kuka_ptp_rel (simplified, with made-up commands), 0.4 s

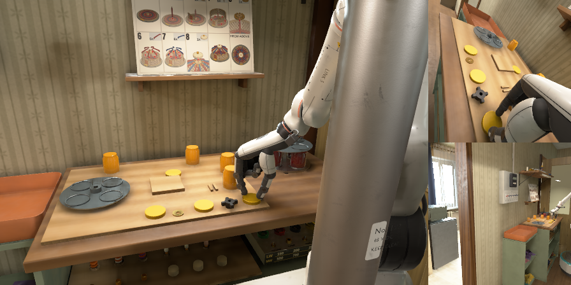R joints 20 -3 137 41 49 -117, 466 -11 39, 0 1 -100, 72 69 1, 12, tips 21 43 177, 22 92 179, 9 61 94, -14 58 83, -30 58 75. Torso joints 469. Base. Camera -219 321 443, 90 -28 -32, -30 -96 1

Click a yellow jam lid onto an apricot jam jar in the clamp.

PTP_REL {A1 0.01, A2 -2.26, A3 -1.77, A4 -3.55, A5 2.37, A6 4.34}
GRIP(0.0)
SET_thumb({thumb_x -1.0, thumb_y -8.4, thumb_z 3.3})
SET_index({index_x -1.7, index_y 8.3, index_z 3.0})
SET_middle({middle_x 0.1, middle_y 1.6, middle_z -2.5})
SET_ring({ring_x -0.9, ring_y 1.8, ring_z -1.3})
SET_little({little_x -0.7, little_y 1.4, little_z -1.5})
